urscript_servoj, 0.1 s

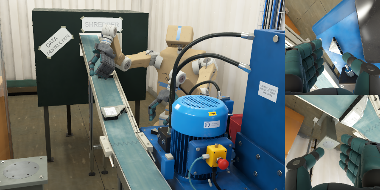R joints 95 27 57 20 -112 -72, 804 -232 324, 48 -1 -88, 13 99 6, 45, tips 0 -38 181, 43 33 184, 14 33 184, -14 33 184, -43 33 184. L joints 71 21 68 -141 113 126, 737 153 96, 16 -29 -94, -22 92 -32, 56, tips 0 43 180, 43 -39 184, 14 -39 184, -14 -39 184, -43 -39 184. Torso joints 245. Camera 2260 835 742, -85 -44 -29, -47 88 3
servoj([1.6546, 0.4753, 0.9895, 0.3522, -1.9580, -1.2489]) # right
rq_move(181) # right
set_thumb([0.000, -0.038, 0.181]) # right
set_index([0.043, 0.033, 0.184]) # right
set_middle([0.014, 0.033, 0.184]) # right
set_ring([-0.014, 0.033, 0.184]) # right
set_little([-0.043, 0.033, 0.184]) # right
servoj([1.2460, 0.3737, 1.1882, -2.4546, 1.9669, 2.2032]) # left
rq_move(164) # left
set_thumb([0.000, 0.043, 0.180]) # left
set_index([0.043, -0.039, 0.184]) # left
set_middle([0.014, -0.039, 0.184]) # left
set_ring([-0.014, -0.039, 0.184]) # left
set_little([-0.043, -0.039, 0.184]) # left
set_torso([0.245])

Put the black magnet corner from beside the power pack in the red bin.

servoj([1.6827, 0.5485, 0.9399, 0.3490, -1.9442, -1.2985]) # right
rq_move(182) # right
set_thumb([0.000, -0.037, 0.181]) # right
set_middle([0.014, 0.034, 0.184]) # right
set_ring([-0.014, 0.034, 0.184]) # right
set_little([-0.043, 0.034, 0.184]) # right
servoj([1.2819, 0.3243, 1.1232, -2.5422, 1.9703, 2.3292]) # left
rq_move(163) # left
set_thumb([0.000, 0.043, 0.181]) # left
